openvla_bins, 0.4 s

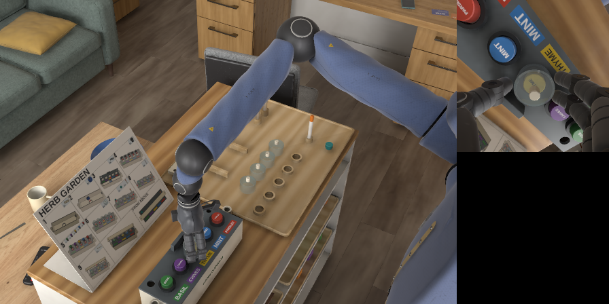R -103 263 1589, 0 73 68, 27 66 -70, 58, tips 0 -41 177, 15 40 178, -15 39 178. Base. Camera 1407, 0 -73 -68

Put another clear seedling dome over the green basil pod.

129 109 112 128 128 128 102 128 128 128 128 128 128 128 129 128 128 128 128
